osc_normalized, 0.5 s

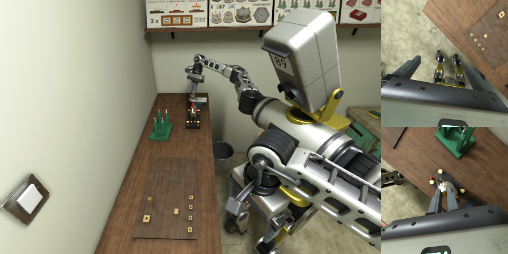R 67 -721 255, 32 12 -94, 37 -93 1, 14. L 379 142 378, 0 0 -100, 0 -100 0, 110. Base. Camera 596 275 809, -36 -71 -61, -88 47 -3

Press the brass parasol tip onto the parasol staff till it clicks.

[0.001, 0.000, 0.079, 0.000, 0.000, 0.000, 1.00, 0.000, 0.000, 0.000, 0.000, 0.000, 0.000, -1.00, 0.000, 0.000, 0.000]
